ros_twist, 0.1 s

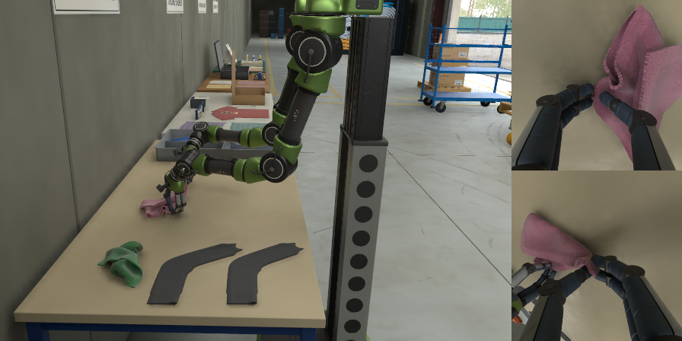R 554 -232 880, 16 39 -91, -35 -84 -42, 0, tips 0 -9 144, 12 1 146, -12 1 145. L 570 -36 838, 11 -10 -99, 73 -66 15, 9, tips 0 13 146, 12 -13 146, -12 -13 146. Base. Camera 254 1590 1556, 0 -95 -32, -100 -1 2

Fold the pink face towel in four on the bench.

right_twist: {linear: {x: 0.000, y: 0.000, z: 0.000}, angular: {x: 0.00, y: 0.00, z: 0.00}}
right_gripper: {position: 0.000}
right_thumb: {thumb_x: 0.000, thumb_y: 0.000, thumb_z: 0.000}
right_index: {index_x: 0.000, index_y: 0.000, index_z: 0.000}
right_middle: {middle_x: 0.000, middle_y: 0.000, middle_z: 0.000}
left_twist: {linear: {x: 0.004, y: -0.009, z: -0.002}, angular: {x: -0.07, y: -0.08, z: 0.00}}
left_gripper: {position: 0.001}
left_thumb: {thumb_x: 0.000, thumb_y: -0.015, thumb_z: 0.000}
left_index: {index_x: 0.000, index_y: 0.023, index_z: 0.007}
left_middle: {middle_x: 0.000, middle_y: 0.023, middle_z: 0.007}
cmd_vel: {linear: {x: 0.000, y: 0.000}, angular: {z: 0.00}}
